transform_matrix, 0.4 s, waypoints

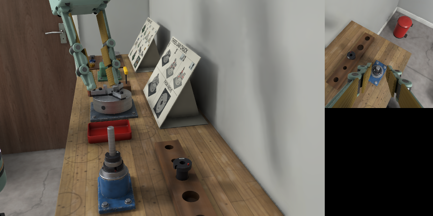R 548 -388 314, 17 -39 -90, -91 -41 0, 42. Camera 557 -1085 530, 17 90 -40, 98 -19 -1
matrix: 0.371 -0.912 0.174 0.548 -0.825 -0.409 -0.390 -0.388 0.427 0.001 -0.904 0.314; gripper: 0.042

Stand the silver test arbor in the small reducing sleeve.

done
